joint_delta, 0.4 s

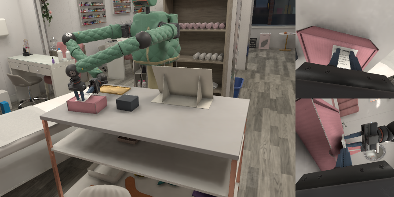R joints 90 32 -125 110 -15 -68 31, 843 -57 98, 96 21 -20, 20 5 98, 0. L joints 92 9 -114 58 113 -76 57, 941 -38 90, -17 -4 -98, 22 -98 0, 30. Torso joints 723. Base. Camera 2005 1186 671, -79 -50 -36, -52 85 -4

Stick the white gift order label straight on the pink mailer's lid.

R500500500500500501500500 L496497500494498501498500 B500500500
